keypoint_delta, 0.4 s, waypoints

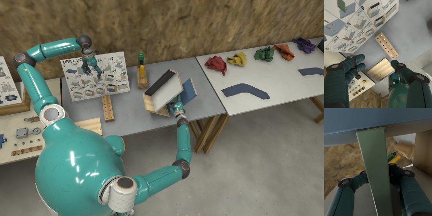R 135 1044 865, -25 0 97, -63 76 -17, 9, tips 0 -13 143, 12 12 146, -12 14 147. L -356 933 907, 0 100 0, 89 0 -45, 58, tips 0 38 146, 12 -37 147, -12 -37 147. Base. Camera 1235, 5 81 58, 100 -7 0

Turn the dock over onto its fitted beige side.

R501494498490505498506495502t500537475i500464478m500463477 L500500500503499497494499500t500500500i500499500m500500500 B500500500
